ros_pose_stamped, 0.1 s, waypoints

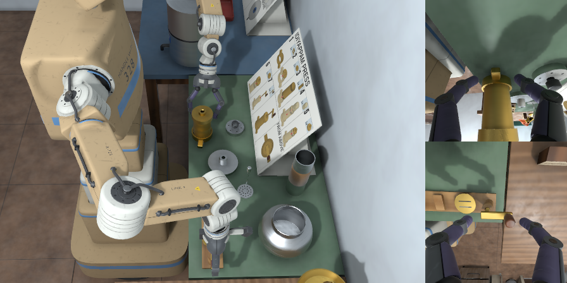R 328 -493 117, 0 0 -100, -1 -100 0, 80, tips 0 -48 146, 0 48 146. L 314 54 34, -7 -51 -86, 99 -13 0, 60, tips 0 39 146, 0 -38 147. Base. Camera 277 -942 1219, 4 59 -80, 100 -3 3
right_pose: {position: {x: 0.3284, y: -0.4928, z: 0.1170}, orientation: {x: -1.000, y: 0.004, z: 0.001, w: 0.000}}
right_gripper: {position: 0.0797}
right_thumb: {thumb_x: 0.0000, thumb_y: -0.0484, thumb_z: 0.1461}
right_index: {index_x: 0.0000, index_y: 0.0480, index_z: 0.1463}
left_pose: {position: {x: 0.3145, y: 0.0541, z: 0.0337}, orientation: {x: 0.726, y: 0.634, z: -0.201, w: 0.174}}
left_gripper: {position: 0.0599}
left_thumb: {thumb_x: 0.0000, thumb_y: 0.0387, thumb_z: 0.1460}
left_index: {index_x: 0.0000, index_y: -0.0378, index_z: 0.1467}
base: {forward: 0.0000, left: 0.0000, turn_left: 0.000}

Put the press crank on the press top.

right_pose: {position: {x: 0.3283, y: -0.4948, z: 0.1010}, orientation: {x: -1.000, y: 0.011, z: -0.004, w: 0.002}}
right_gripper: {position: 0.0801}
right_thumb: {thumb_x: 0.0000, thumb_y: -0.0485, thumb_z: 0.1461}
right_index: {index_x: 0.0000, index_y: 0.0479, index_z: 0.1463}
left_pose: {position: {x: 0.3122, y: 0.0461, z: 0.0197}, orientation: {x: 0.728, y: 0.632, z: -0.201, w: 0.173}}
left_gripper: {position: 0.0395}
left_thumb: {thumb_x: 0.0000, thumb_y: 0.0277, thumb_z: 0.1460}
left_index: {index_x: 0.0000, index_y: -0.0258, index_z: 0.1467}
base: {forward: -0.0002, left: -0.0001, turn_left: 0.000}
